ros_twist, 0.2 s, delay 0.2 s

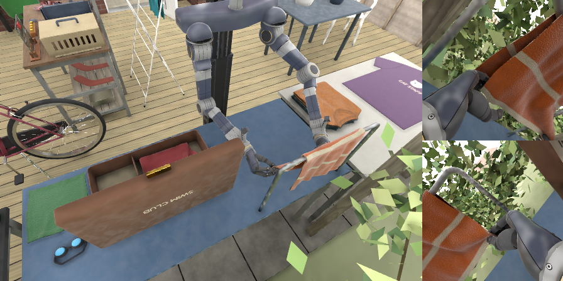R 702 -144 984, 69 72 -7, 72 -69 -7, 0, tips 15 42 125, 21 52 126, 4 50 125, -12 47 122, -28 49 110. L 743 86 953, 35 -94 0, -94 -35 0, 60, tips 15 -10 124, 21 -84 126, 4 -84 126, -13 -84 122, -27 -87 110. Base. Camera 1014 -620 1806, -54 29 -79, 44 90 2

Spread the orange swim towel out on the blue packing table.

right_twist: {linear: {x: 0.000, y: 0.000, z: 0.000}, angular: {x: 0.00, y: 0.00, z: 0.00}}
right_gripper: {position: 0.000}
right_thumb: {thumb_x: 0.000, thumb_y: 0.000, thumb_z: 0.000}
right_index: {index_x: 0.000, index_y: 0.000, index_z: 0.000}
right_middle: {middle_x: 0.000, middle_y: 0.000, middle_z: 0.000}
right_ring: {ring_x: 0.000, ring_y: 0.000, ring_z: 0.000}
right_little: {little_x: 0.000, little_y: 0.000, little_z: 0.000}
left_twist: {linear: {x: 0.014, y: 0.006, z: -0.005}, angular: {x: 0.00, y: 0.00, z: 0.00}}
left_gripper: {position: 0.044}
left_thumb: {thumb_x: 0.000, thumb_y: -0.014, thumb_z: 0.000}
left_index: {index_x: 0.000, index_y: 0.022, index_z: 0.000}
left_middle: {middle_x: 0.000, middle_y: 0.024, middle_z: 0.000}
left_ring: {ring_x: 0.000, ring_y: 0.021, ring_z: 0.000}
left_little: {little_x: 0.000, little_y: 0.016, little_z: -0.003}
cmd_vel: {linear: {x: 0.000, y: 0.000}, angular: {z: 0.00}}
